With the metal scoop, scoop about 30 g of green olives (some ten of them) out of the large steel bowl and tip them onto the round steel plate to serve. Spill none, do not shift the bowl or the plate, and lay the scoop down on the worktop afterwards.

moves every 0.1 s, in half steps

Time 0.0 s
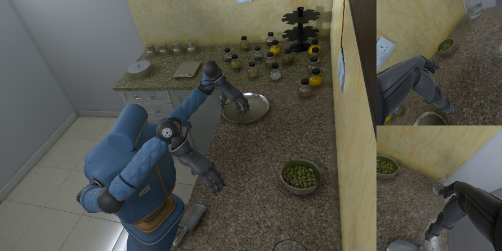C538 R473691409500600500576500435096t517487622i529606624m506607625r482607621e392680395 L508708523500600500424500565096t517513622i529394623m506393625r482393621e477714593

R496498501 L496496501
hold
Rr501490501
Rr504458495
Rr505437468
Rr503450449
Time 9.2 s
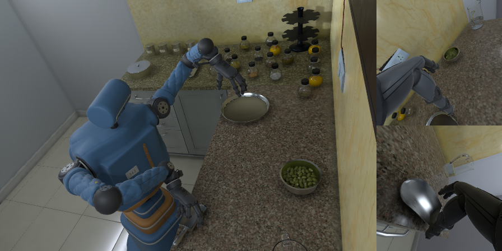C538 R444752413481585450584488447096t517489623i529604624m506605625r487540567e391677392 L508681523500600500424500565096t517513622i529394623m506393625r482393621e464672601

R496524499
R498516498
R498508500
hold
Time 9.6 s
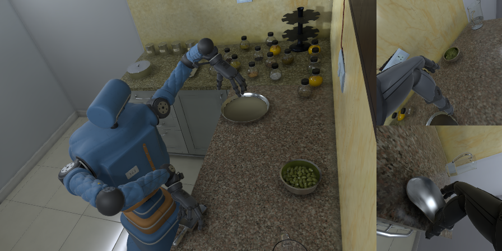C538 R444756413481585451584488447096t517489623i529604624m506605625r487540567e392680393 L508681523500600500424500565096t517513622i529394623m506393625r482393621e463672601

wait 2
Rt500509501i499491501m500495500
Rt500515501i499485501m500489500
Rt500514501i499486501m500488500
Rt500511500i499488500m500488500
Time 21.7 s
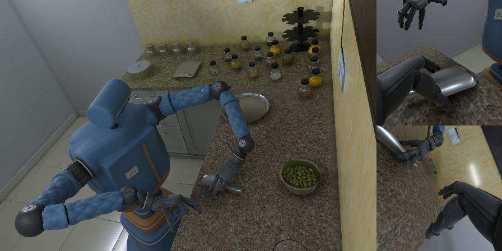C538 R447723394540581458589476538096t517490623i529604624m506604625r487540566e339663373 L477756456458590513553512584096t517511623i529397624m506395625r487460567e496686536

L498502500
hold
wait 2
Lt500496501i500502500m500502500
Lt500491501i499507500m500508500
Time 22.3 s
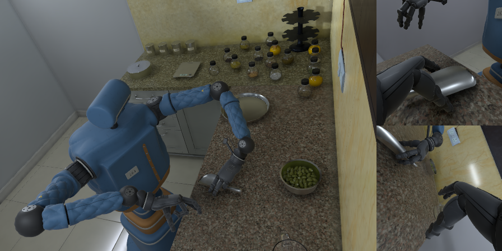C538 R447723394540581458589476538096t517490623i529604624m506604625r487540566e339663373 L477756456458590513553512584096t517510623i529398625m506395625r487460567e496686536

Lt500488501i499510500m500511500
Lt500490500i499508499m500511500
Lt500501501i499509500m500512500
Lt500509498i499511500m500512500
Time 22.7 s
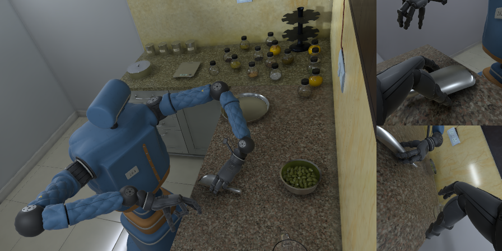C538 R447723394540581458589476538096t517490623i529604624m506604625r487540566e339663373 L477756456458590513553512584073t517499625i528410625m506409625r487460567e496686536

Li499511500m500512500
Lt500502500i500498500m500504500
Lt500482502i500503500m500505499r500500498
Lt501466500i499511499m500511497r500500497
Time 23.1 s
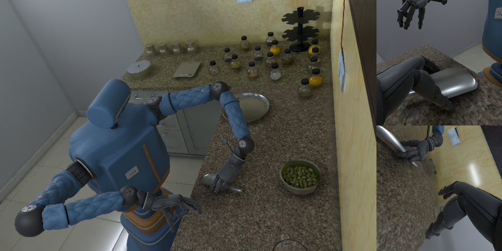C538 R447723394540581458589476538096t517490623i529604624m506604625r487540566e339663373 L477756456458590513553512584069t517503625i527416625m506419625r487460567e496686536

Lt502458496i499519497m500517495r500500497
Lt502465496i498520497m500518495r500500497
Lt503467496i498522497m500519495r500500497
Lr500500497
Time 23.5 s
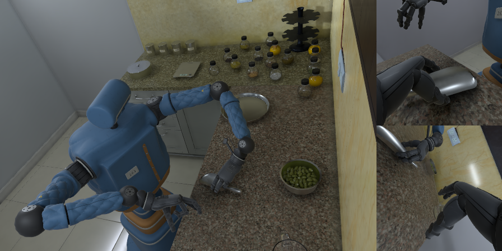C538 R447723394540581458589476538096t517490623i529604624m506604625r487540566e339663373 L477756456458590513553512584060t516494624i527416625m506419624r487460563e496686536

Lr500500497
hold
Lr500499497
hold
hold
Lr500499499
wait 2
